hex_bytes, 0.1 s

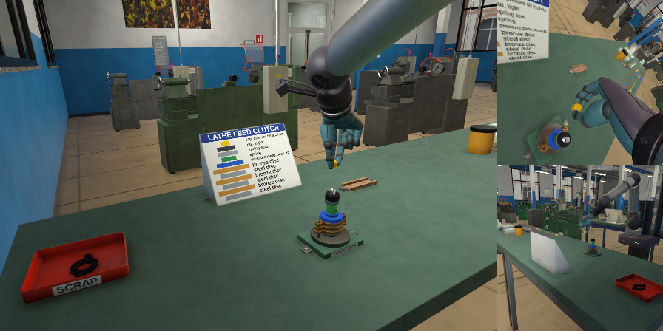R 183 223 668, 0 100 1, 51 -1 86, 11, tips 15 34 124, 23 60 125, 7 59 125, -10 42 56, -22 42 51. Base. Camera 395, -1 32 95, 100 3 0

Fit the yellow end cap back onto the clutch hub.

7C875981F800800800FFF800800800800800800800800800800800800800800800800800800
